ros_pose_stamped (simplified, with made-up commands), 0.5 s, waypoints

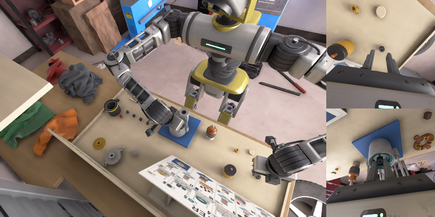R 357 -31 953, -37 4 -93, -11 -99 0, 17. L 361 339 902, 0 0 -100, -28 96 0, 33. Base. Camera 628 167 1586, -40 -38 -83, -55 83 -11
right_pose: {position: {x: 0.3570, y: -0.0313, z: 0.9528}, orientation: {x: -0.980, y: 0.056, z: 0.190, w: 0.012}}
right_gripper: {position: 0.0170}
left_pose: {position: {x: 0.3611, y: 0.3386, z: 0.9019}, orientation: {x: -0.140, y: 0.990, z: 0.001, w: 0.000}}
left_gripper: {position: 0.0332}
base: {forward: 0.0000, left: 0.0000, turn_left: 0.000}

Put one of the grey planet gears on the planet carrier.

right_pose: {position: {x: 0.3574, y: -0.0315, z: 0.9469}, orientation: {x: -0.980, y: 0.056, z: 0.189, w: 0.012}}
right_gripper: {position: 0.0070}
